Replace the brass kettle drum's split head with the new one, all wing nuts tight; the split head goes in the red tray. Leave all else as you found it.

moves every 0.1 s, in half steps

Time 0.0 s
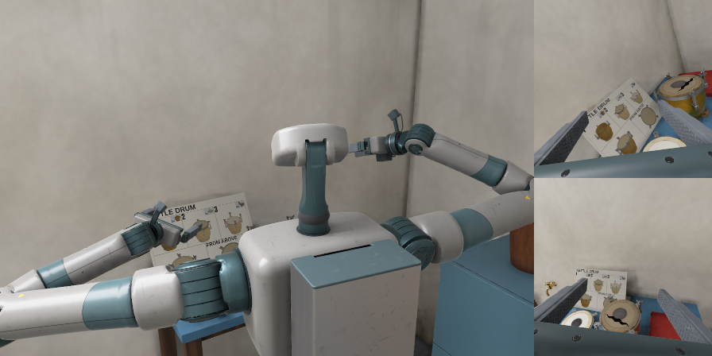C519 R556607617432531566573523565128e673620540 L429645583522520595592529473128e355644459

R500498497 L500498497
R500494497 L500494497
R500484497e500484500 L500484497e501488502
R500470497e500470500 L500470497e501472502
R500454497e500454500 L500454497e501456502
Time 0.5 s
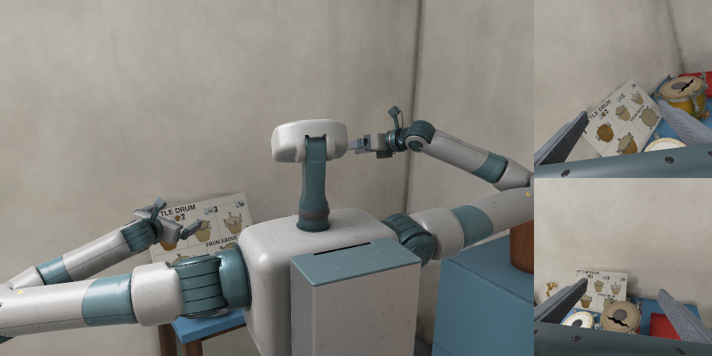C519 R556604617432531566573523565128e673618540 L429642583522520595592529473128e355642459

R500442497e499440498 L500442497e500446503
R500436497e499432496 L500436497e500446503
R500438497e500434497 L499440498e500446503
R500440497e500438497 L499440498e500446503
R500450497e500450500 L500450497e501450502
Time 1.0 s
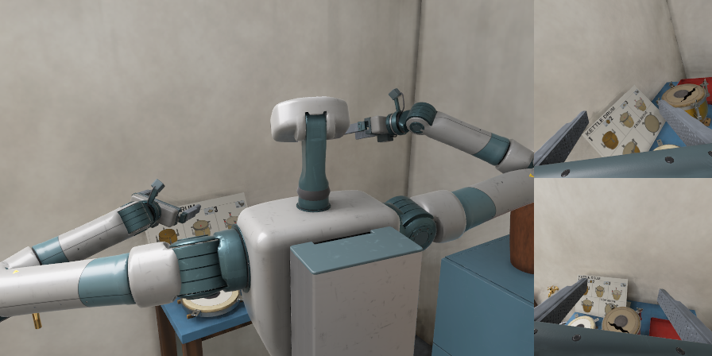C519 R556591617432531566573523565128e673605539 L429629583522520595592529473128e355630459

R500448497e500448500 L500448497e501450502
R500448497e500448500 L500448497e501450502
R500446497e500446500 L500446497e500450503
R500454497e500454500 L500454497e501456502
R500452497e500450500 L500452497e501454502
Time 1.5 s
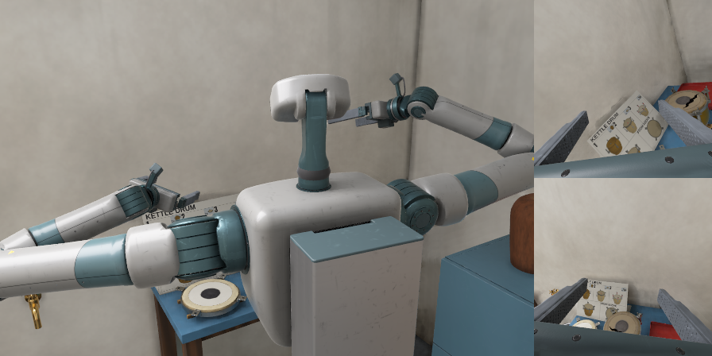C519 R556581617432531566573523565128e673595539 L429619583522520595592529473128e355619459

R500448497e500446500 L500448497e501448502
R502444496e500444500 L500444497e500446503
R502452496e500450500 L500452497e501452502
R500464497e501464502 L500464497e500460500
R500480497
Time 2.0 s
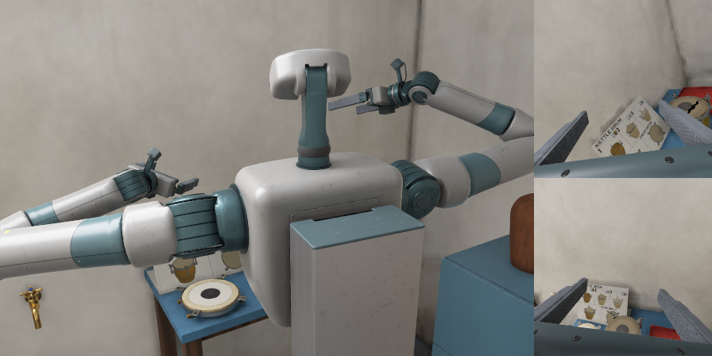C519 R556571617432531566573523565128e673585539 L429609583522520595592529473128e355609459

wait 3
L500496497
hold
L500496497
hold
L503492500503502500500
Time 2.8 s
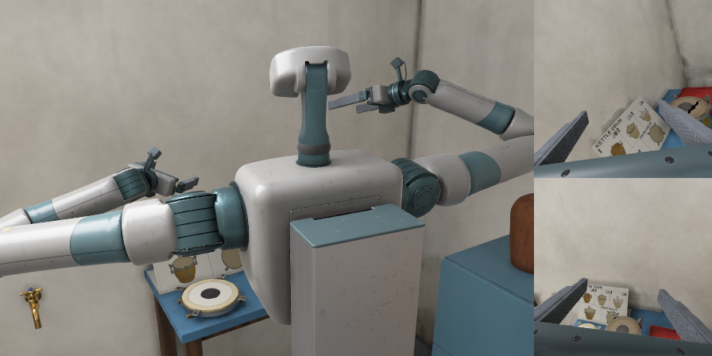C519 R556571617432531566573523565128e673584540 L429609583522520595592529473128e355607459

L508486504507504499500
L515474509512506499500
L521464514516508498500
L528454516520512497500e504510522
L538446519524516499500e503508526
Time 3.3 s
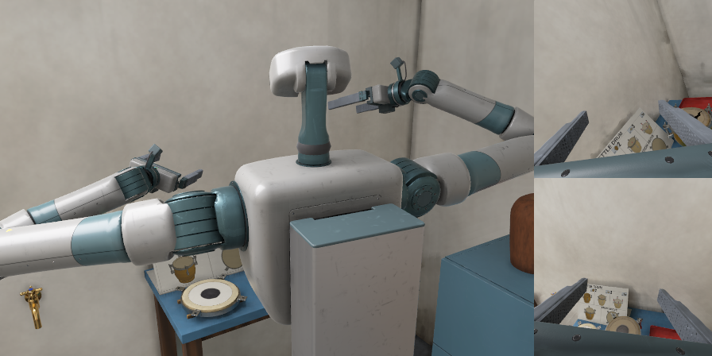C519 R556571617432531566573523565128e673584540 L433602586528510596590531470128e356609461

L546438517529520498500e503508530
L557432514533524500500e506516536
L565430508536528500500e508520539
L574432503535532503500e507520545
L580438496538534506500e511524550
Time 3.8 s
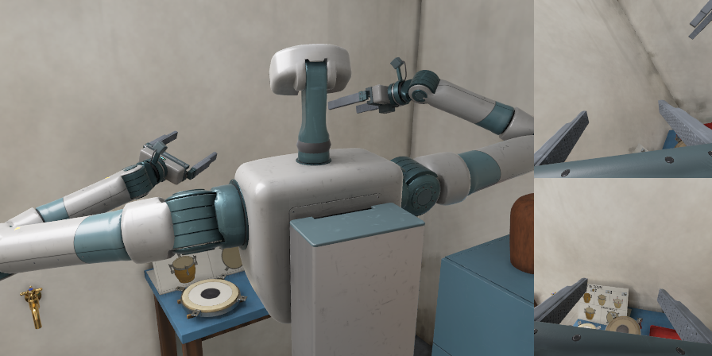C519 R556571617432531566573523565128e673584540 L446588589546488588583540462128e357612469

L587444488537538509500e509522551
L594458480535542513500
L600476472533544520500
L602496468530546525500
L602516465529546531500e521526562
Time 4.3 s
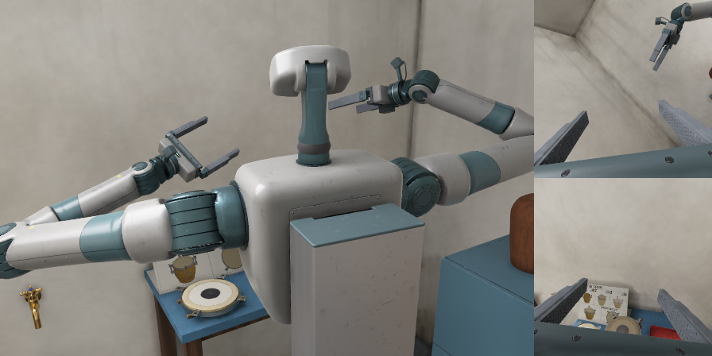C519 R556571617432531566573523565128e673584540 L467582585573476564563560451128e360616481

L598540464526546536500e525526564
L593566466522544544500e528528565
L585590469518540552500e528522565
L574610475518536562500e527510567
L559628482519534569500e525496567
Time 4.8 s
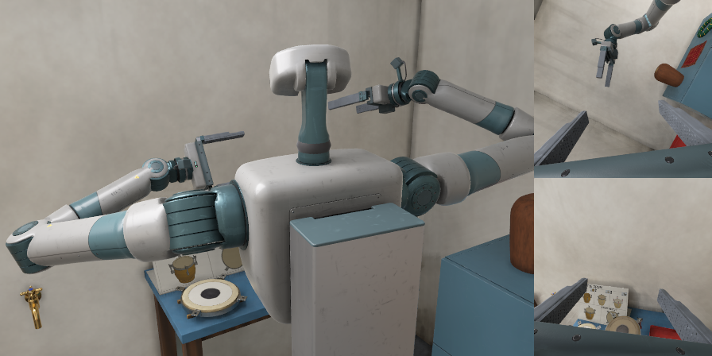C519 R557571617432531566573523565128e673584540 L486599579593499536520584449128e365621494

L541642491520530578500e526488569
L517648499521528582500e523478566
L493650511522524587500e526474566
L470642523521518588500e528472565
L449632535521514588500e524466560
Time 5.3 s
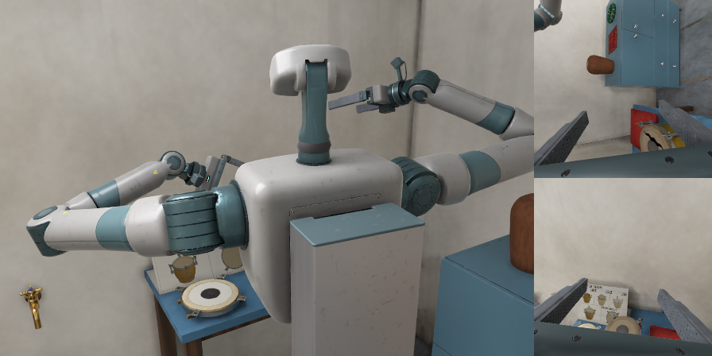C519 R557571617432531566573523565128e673584540 L487631581583550523459584465128e370618508

L427616547518508585500e524464557
L411598552517504583500e524464553
L402576556514500580500e524468550
L398556557515496574500e528470549
L399538556513492569500e523470543
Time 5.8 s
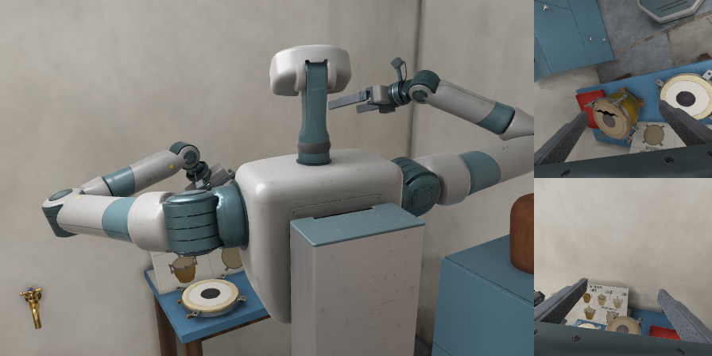C519 R557571617432531566573523565128e673584540 L468650593543585529417550475128e376611519

L401520552512490561500e521470537
L407506547510490555500e523474536
L415496541510490548500e522480531
L427492534509490541500
L441490526509490534500
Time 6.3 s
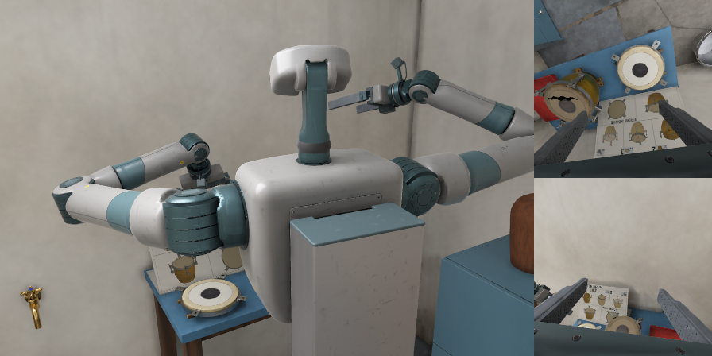C519 R557571617432531566573523565128e673585540 L450651603507592538406519471128e380606525

L454486519507492525500
L467488513505494519500e511494514
L478492507e506498508
Le504500505
hold
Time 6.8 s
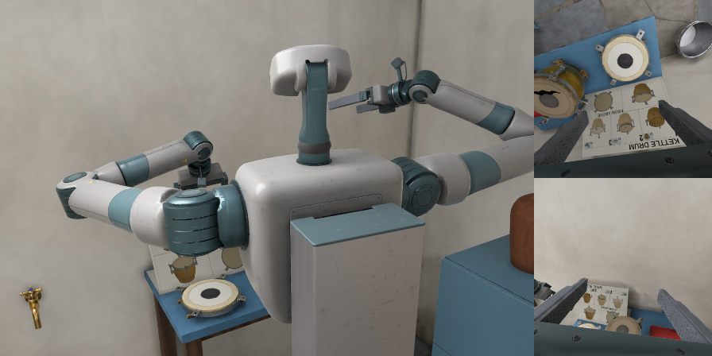C519 R557571617432531566573523565128e673585540 L444650606495591540406509468128e381604527

L498498497501500502500
hold
hold
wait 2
L499498496
L498496494
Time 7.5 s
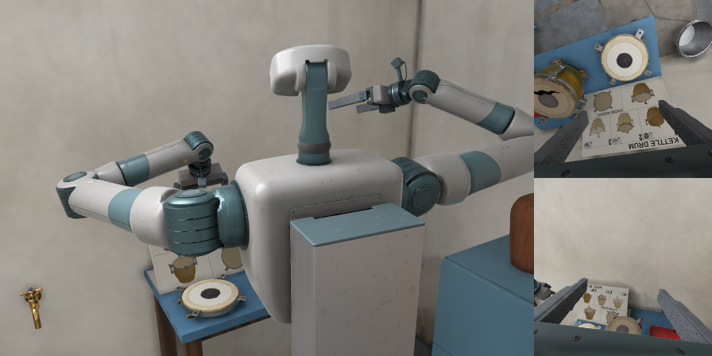C519 R557571617432531566573523565128e673585540 L444650606495591541406509468128e381603527

hold
hold
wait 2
R498496497
R499492498501502504500
R498488501501502507500 L499498496
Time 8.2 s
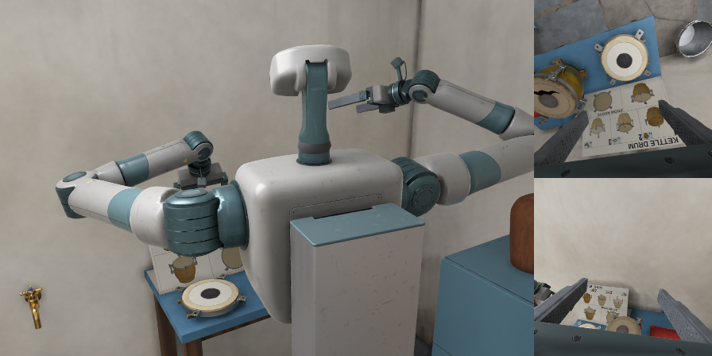C519 R557571618432531566573523565128e673584540 L444649606495591541406509468128e381603527

R499484506503502513500
R499478511502504516500
R498474514503504520500
R498466514506504523500
R498462514507504528500
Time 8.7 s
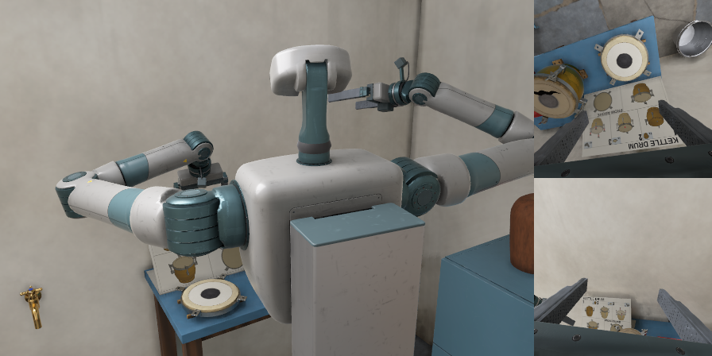C519 R556566621430521568571531563128e673587540 L444649606495591541406509468128e381603527

R497458512506504533500
R494454512506502536500e496530508 Le501504502
R493450508506498541500e493538511
R491444505508494542500e494542515
R487444500507490545500e492544516
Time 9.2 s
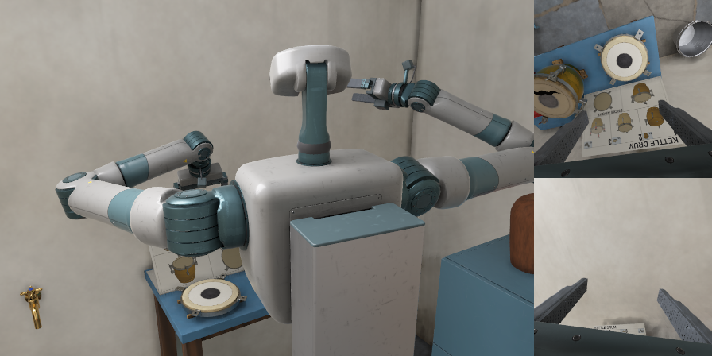C519 R556557624428499569561546565128e672595542 L444650605495591541406509468128e381604527

R485446491507486545500e489546519
R480448480507482545500e484546522
R474450470509476544500e481548525
R468454459509470541500e483552526
R461464447507464538500e476554531
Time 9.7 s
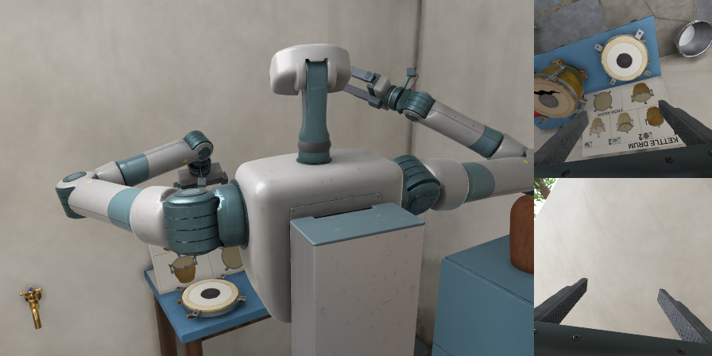C519 R551546620423471557533558574128e669604546 L444649606495591541406509468128e381603527

R453472437506458533500e474554535
R445480426507452528500e470550539
R438492414504446522500
R429506403504440515500e460546546
R425522394502438506500e454542549
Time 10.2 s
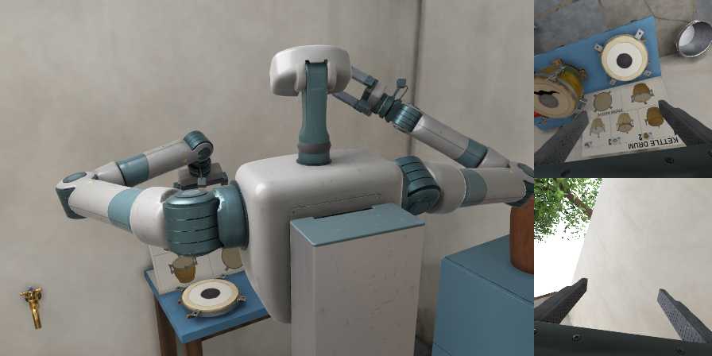C519 R539543605416453527493559581128e663615554 L444649606495591541406509468128e381604527

R420540388502436496500e453538550
R415558381502436486500e449532552
R413576380500436477500e446528555
R412594381500436467500e444520559
R416612386500440457500e440516560
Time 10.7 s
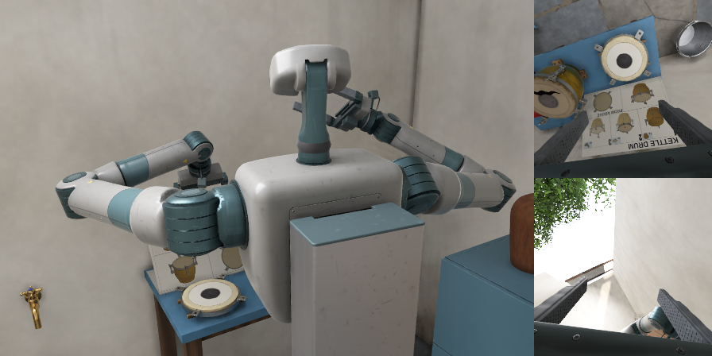C519 R521555581409461485462561570128e652622565 L444650606495591541406509468128e381603527

R421628392499446447500e439510558
R426642403500452439500e434506559
R433652415501460430500e433500560
R441660432503468426500e430496560
R451666450505478422500e430490557
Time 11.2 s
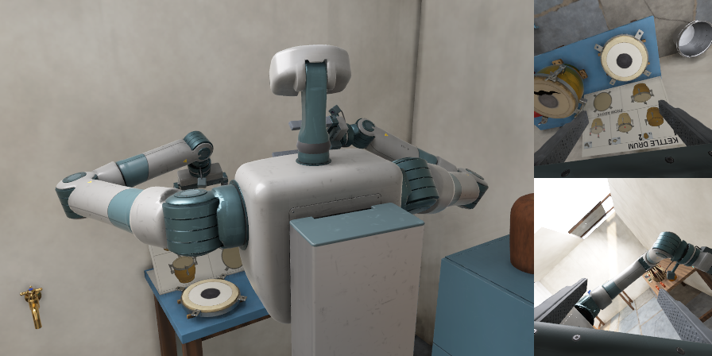C519 R505586562412500453470577556128e639625577 L444650605495591541406509468128e381604527

R460666468507488421500e431486554
R469662486511496420500e432480553
R478656504515506422500e430478550
R486646521518514425500e432474546
R493634536520522428500e435472543
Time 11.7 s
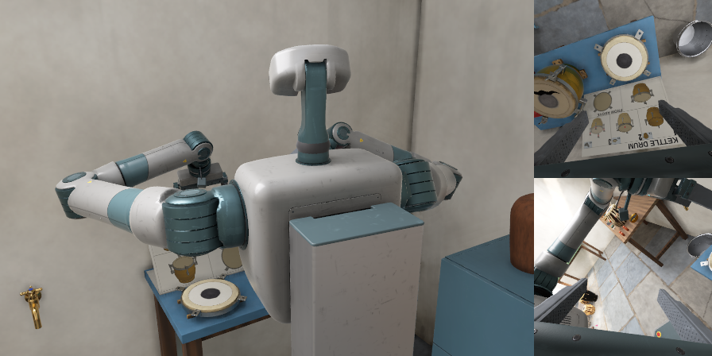C519 R499621559428550453515578561128e625621588 L444649606495591541406509468128e381603527

R500618548521528433500e435468541
R504604560525532437500e438470538
R507588568528536445500
R510572574529538452500
R512556577531540458500
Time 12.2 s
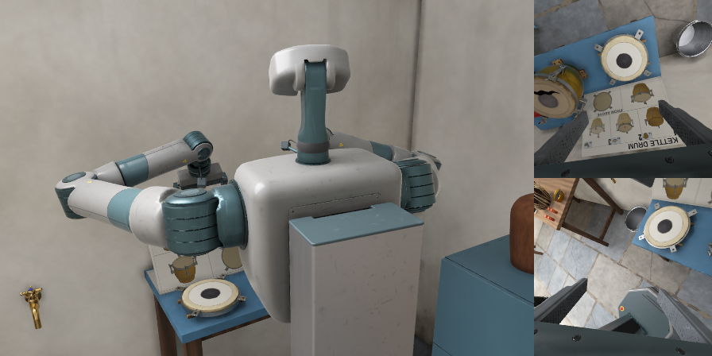C519 R499644573450584479559551563128e612615596 L444649606495591541406509468128e381603527

R512542577530540464500
R512528574531538471500
R511518570530536477500
R512510564528534481500
R510504555526530485500
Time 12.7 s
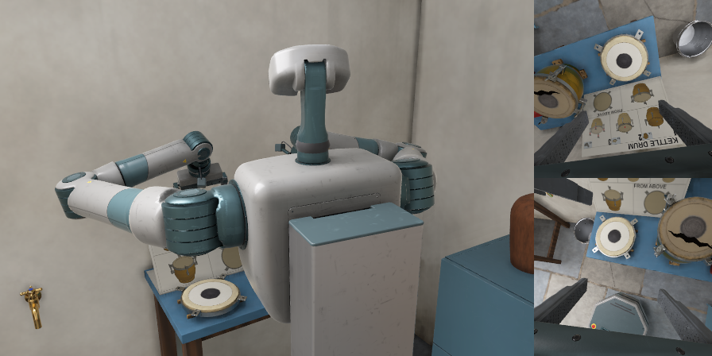C519 R502650589468594509584523550128e603609600 L444650605495591541406509468128e381603527

R508498549524528489500e473478511
R508496542521524491500e476480509
R506492533516518495500e482480506
R504494525512514496500
R505494516509510498500
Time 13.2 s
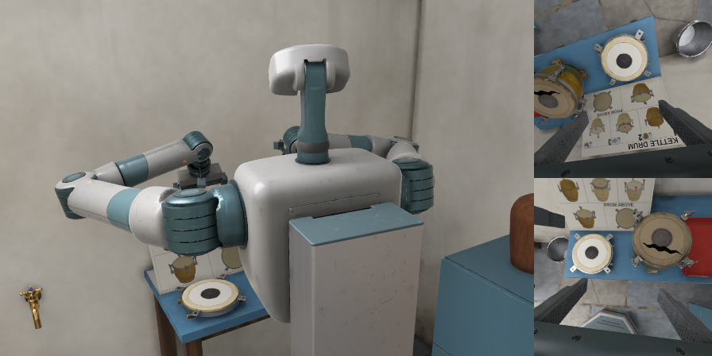C519 R503650598478594527592511537128e598604602 L444650605495591541406509468128e381604527

R502496509506506498500
hold
R502498499
hold
hold
R500498497
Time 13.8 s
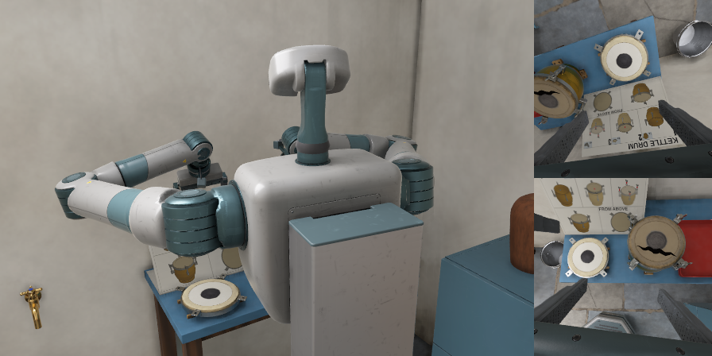C519 R504650600479593530593509535128e597604602 L444649605495591541406509468128e381603527

hold
R501496494
hold
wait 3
B501498501
B504492502
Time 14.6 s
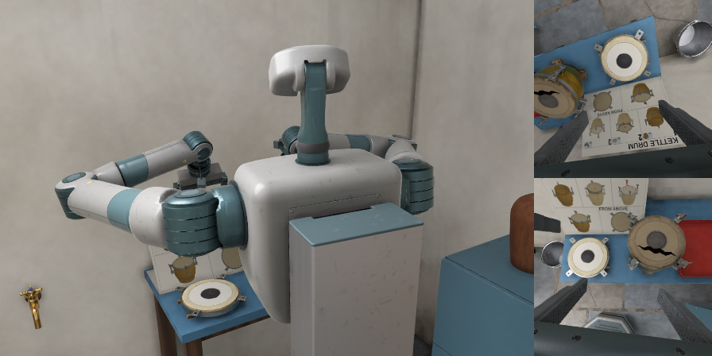C519 R504649599479593530593509535128e597604602 L444649605495591541406509468128e381603527

B509482505
B515472509
B520463512
B524455513
B527448515
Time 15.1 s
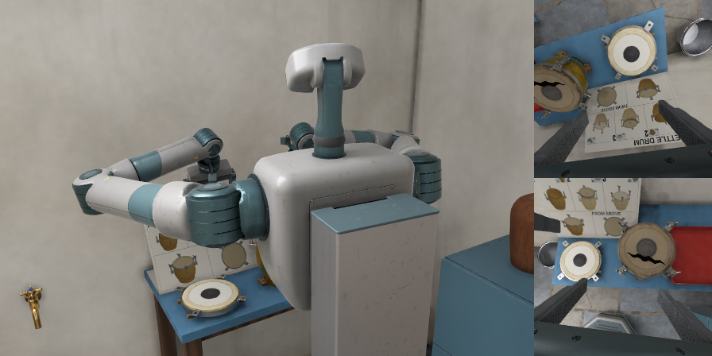C519 R511650612478593529592509538128e605604618 L451650616494591540407509465128e391604536

B529444517
B531442518
B531441518
B531441518
B530443518
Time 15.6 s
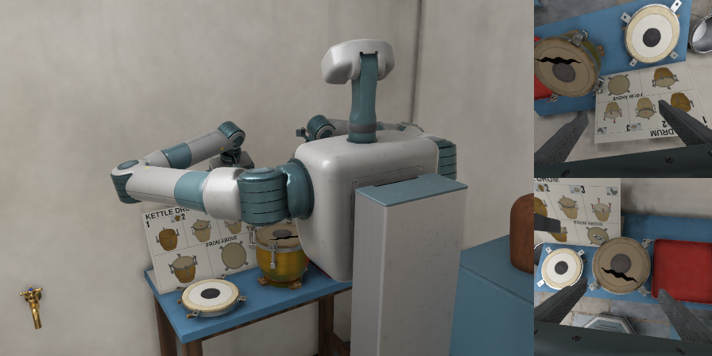C519 R524650637476593528589509544128e617604649 L464650637491591540409509459128e410604553

B528448516
B524454514
B520461512
B516469510
B511479506
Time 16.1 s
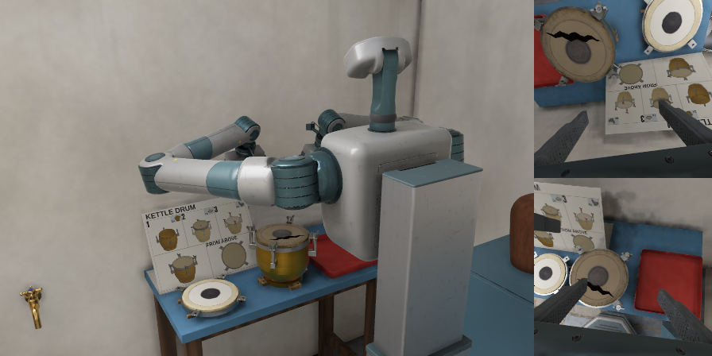C519 R533650657475593526587510549128e625604673 L473650654489591539411509455128e422603566

B506489503
hold
hold
hold
hold
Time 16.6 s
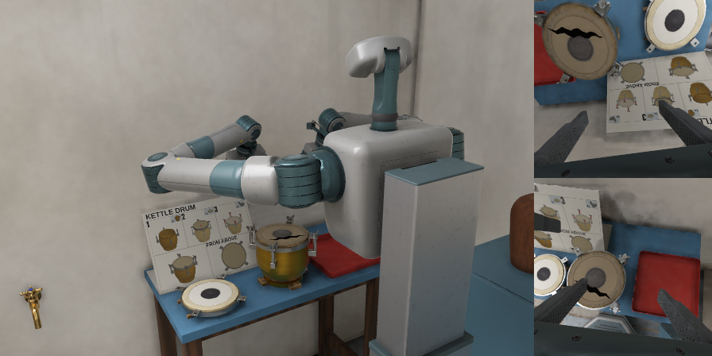C519 R534649658475593527587509549128e626604676 L474649655489591539412509454128e424603568

hold
R505500483497500500460 L512502516499500498460
R506502465496500501460 L518508526499500498460
R505526451494500499460 L519540528498500497460
R505554451493500498460 L517574522498500497460
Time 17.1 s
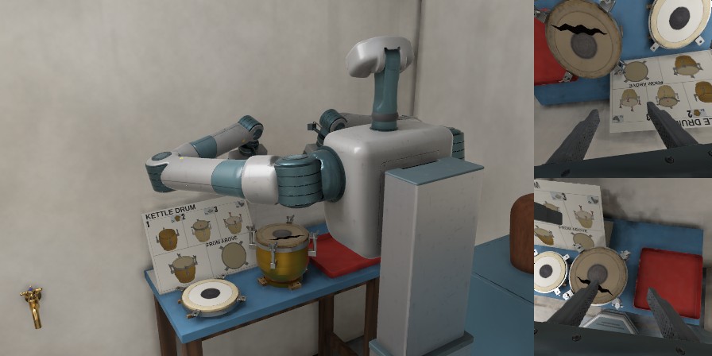C519 R535651654475594525587511549083e625605676 L476652659490592539412509454083e426604572

R504584456491498495463 L511596511488500494463
R503598465487500490500 L509596505478500494500
R507594469482500481500 L508582501468500492500
R511580471479500476500e474536493 L509568498463500491500
R513566472476500473500e471522495 L508556494461500490500
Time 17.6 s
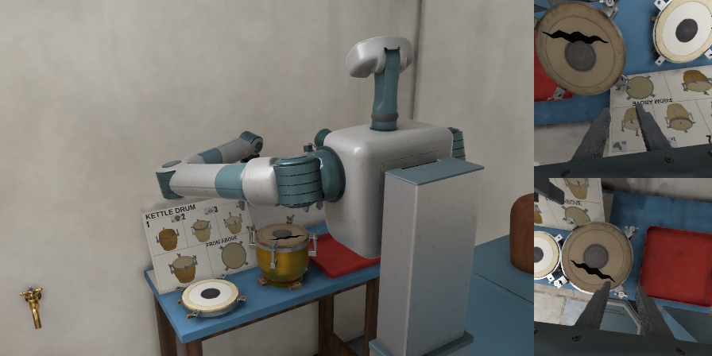C519 R535670647484598514587507548046e621616674 L478671661494597522412506453046e432612577

R515558473476500473500 L508550491463500491500
R513546477480500478500 L507540492469500493500
R509534483485500484500 L505528493478500494500
R505518491491500492500 L503514495488500497500
hold
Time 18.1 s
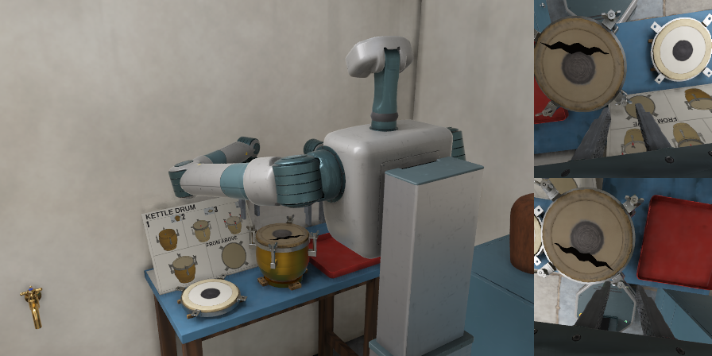C519 R538679643499600500588500548046e617620673 L479679660500600501412500452046e439614584

R500500497499500498500 L500500497
R500498497 L500498497500500500500
hold
hold
R499510496 L500512497
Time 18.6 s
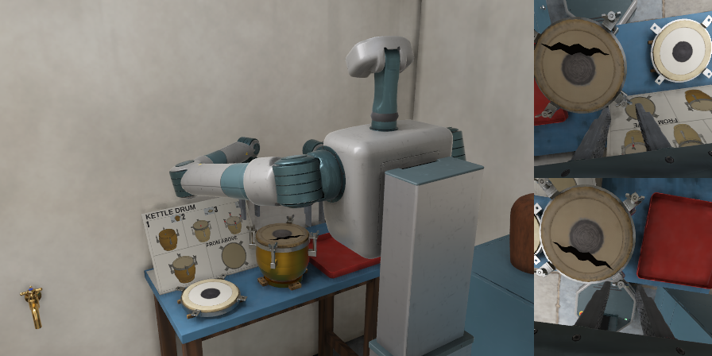C519 R538680643500600500588500548046e616620673 L479680660500600500412500452046e439614585

R499524493 L499526496500502500500
R500540490 L498540494
R498544491500498500500 L499544496
R499544493 L499544496
R499538496 L502538496500502500500
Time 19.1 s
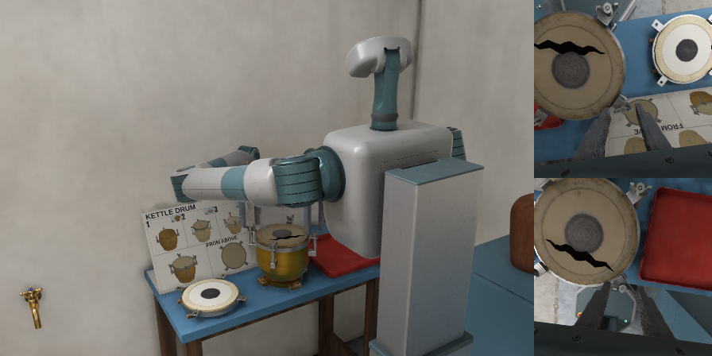C519 R537688641500600500587500548046e616625672 L479688659500600500412500453046e439618584

R502524496 L500522497
R502510499
L500502497
hold
R500498497
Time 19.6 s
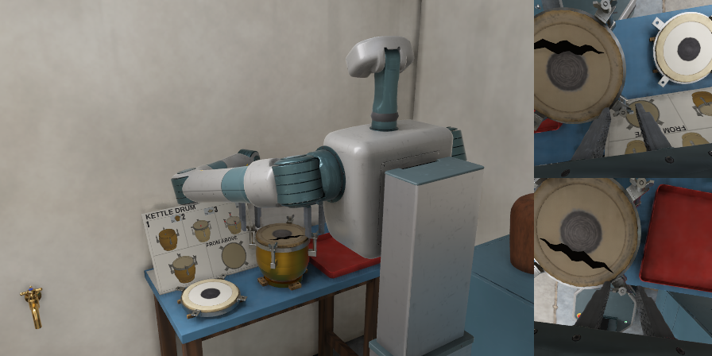C519 R537691642500600500587500548046e617627671 L479691659500600500411500454046e440620584

hold
R499498498500500500460 L500498497500500500460
R499498498500500500460 L502496496500500500460
R499498498500492500465 L502496496500490500463
R499498498501476502500 L502496496500476500500
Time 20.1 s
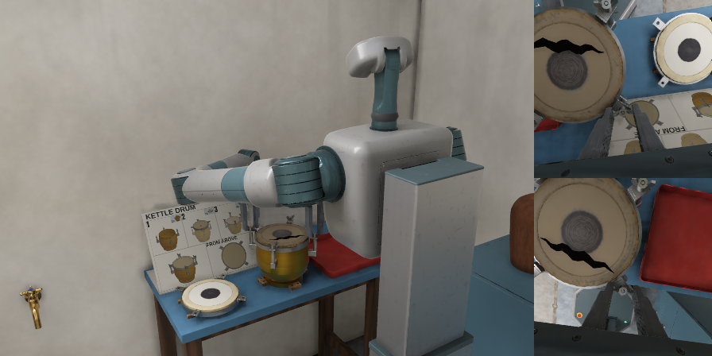C519 R537691641500600499586500550034e616627671 L479691659500600500413500451035e440620584

R499498498501446502500 L502496496500446500500
R499498498501410502500 L502496496502410499500
R499498498500382500500 L502496496502380499500
R499498498500366500500 L502496496500364500500
R499498498501362502500e495464509 L503496498502360499500e512530499
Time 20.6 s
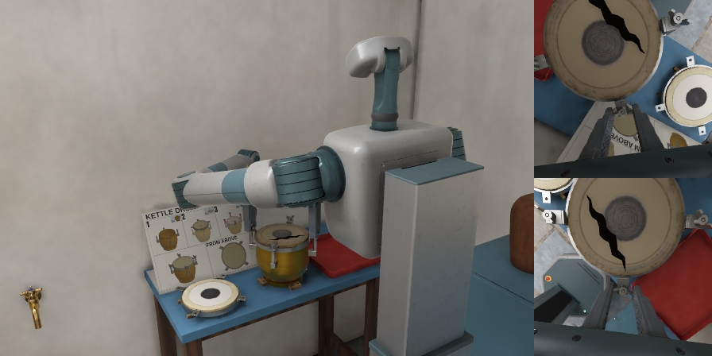C519 R537691641500600500530500595034e616623672 L479691659500600500469500405035e440623583

R499498498501362502500 L503496498502360499500
R499498498501362502500 L503496498502360499500
R499498498500362500500 L503496498502360499500
R499498498500360500500 L504496499502358499500
R499498498500360500500 L504496499501358502500
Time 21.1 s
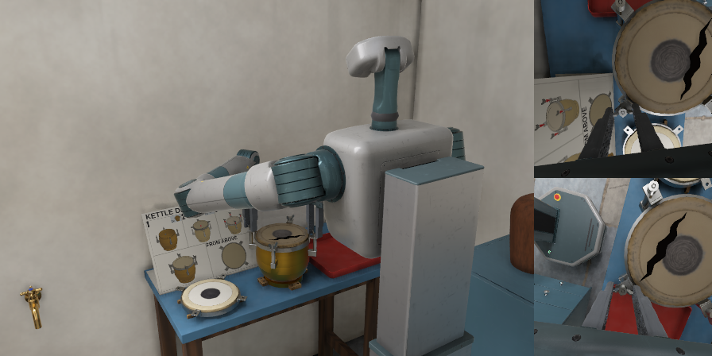C519 R537691641500600500434500575034e615616674 L479691659500600500566500425035e442629582

R499498498500360500500 L503496500501360502500
R499498498500362500500e492468506 L503496500501360502500e518534501
R499498498500362500500 L503496500503360500500
R499498498500362500500 L503496500503360500500
R499498498500360500500 L502496499501360502500
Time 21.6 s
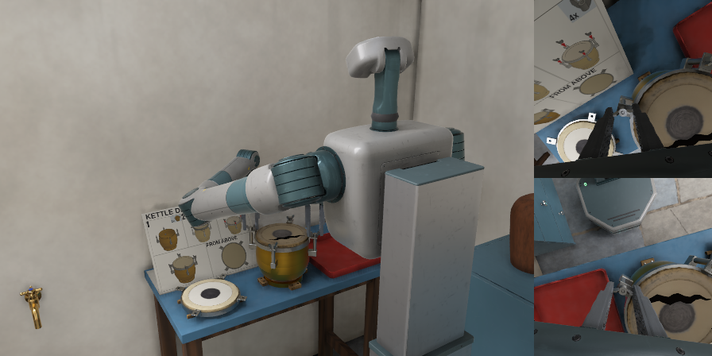C519 R537690641500600500401500483034e613610675 L479691659500600500598500519035e445635582

R499498498500360500500 L502496499501360502500
R499498498500360500500 L500496500501360502500e530538502
R499498498500362500500 L500496500501360502500
R499498498500362500500e490468503 L502496499501360502500
R499498498500362500500 L502496499500360500500
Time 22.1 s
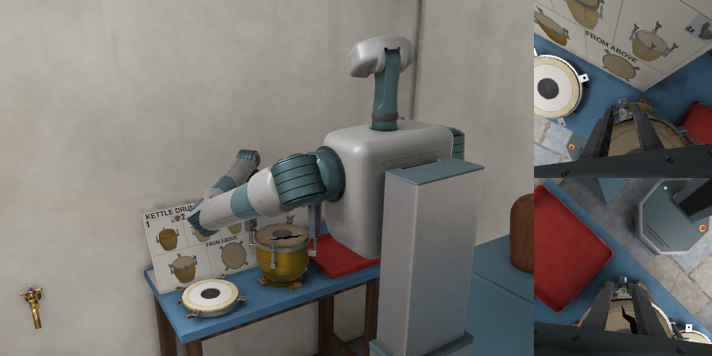C519 R537690641501600500464500407034e612604676 L479691659500600500533500595035e450643581

R499498498500386500500 L500496497500386500500
R499498498500430500500 L500496497500430500500
L500496497500470500500
hold
hold
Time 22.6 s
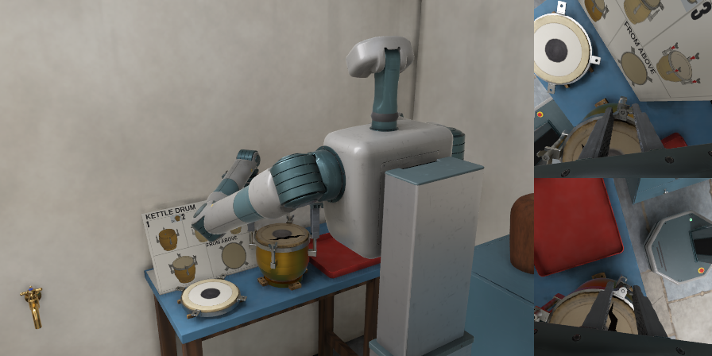C519 R537690641501600500505500400034e611601676 L479691659500600500492500600035e454647581

hold
R499498498501520502512 L500496497500516500511e485478504
R499498498501544502500 L500496497500538500500e468454505
R499498498500582500500 L500496497500574500500e447420506
R500498497500612500500 L500496497500606500500
R502498499500630500500 L498498497500628500500
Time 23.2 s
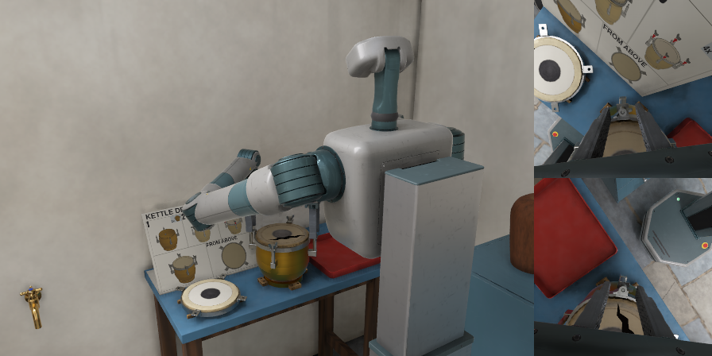C519 R537690641501600500465500406046e611603676 L479690659499600500528500596046e447637582

R500498497501638502500 L500498497499638498500
R502498499500640500500 L500498497499638498500
R500498497500640500500e506522498 L500496497499638498500
R502500499500640500500 L500498497499638498500
R500498497501640502500 L502498499499640498500
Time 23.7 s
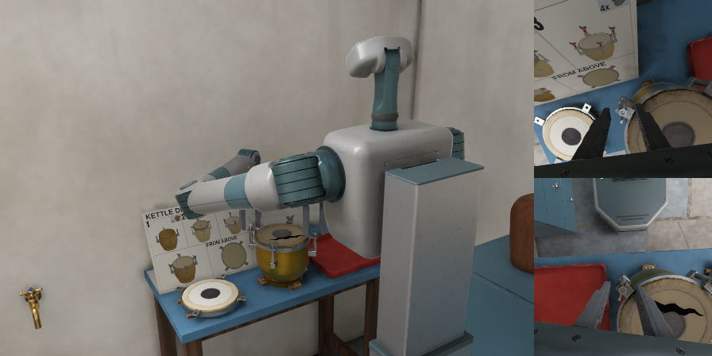C519 R537690642500600500404500472046e613608675 L479690659499600500593501536046e443629583

R500498497501640502500 L500498497502640499500
R500498497500640500500 L502498499502640499500
R500498497500640500500 L500496497500640500500
R502500499500640500500e503526495 L500496497500638500500
R502498499500640500500 L500498497500638500500
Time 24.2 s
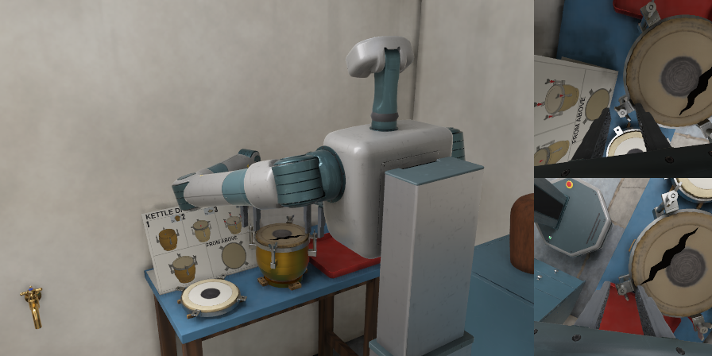C519 R537690641500600500435500576046e614615674 L479690659499600500571501429046e440623583

R502498499500640500500 L500498497499638498500
R500498497500640500500 L500498497499640498500
R500500497502640499500 L502498499500640500500
R500498497503640500500 L502498499500640500500
R500498497502638499500 L500498497500640500500
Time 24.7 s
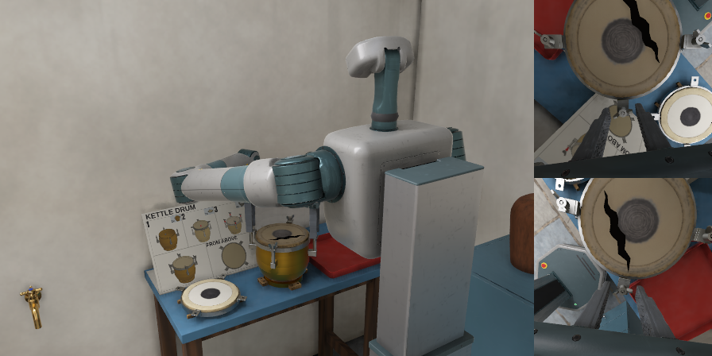C519 R537690641500600500533500594046e615622673 L479690659500600500475500403046e439619584

R502498499501638502500e504526492 L500496497500638500500
R500500500500640500500 L500498497500638500500
R502498499500640500500 L502498499500640500500
R500500497500632500500 L502498499498632501500
R500498497502594499500 L502496499500594500500
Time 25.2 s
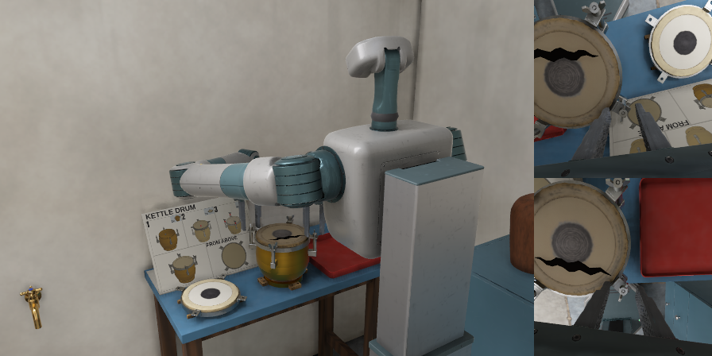C519 R537690642500600500598500520046e616628670 L479690659500600500404500472046e438614584

L500498497
L500498497500516500500
hold
R500498497500500500500
hold
hold
